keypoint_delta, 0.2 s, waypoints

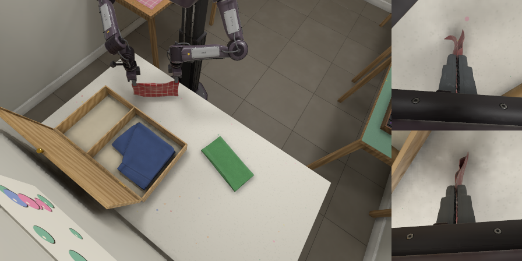R -264 1057 780, 1 100 -8, -15 8 98, 2. L -25 1055 817, 1 100 -8, 16 -8 -98, 2. Base. Camera 1208, 8 90 42, 100 -9 0

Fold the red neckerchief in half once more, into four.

R483485498500500495499501504 L481486499502499495504500486 B500500500
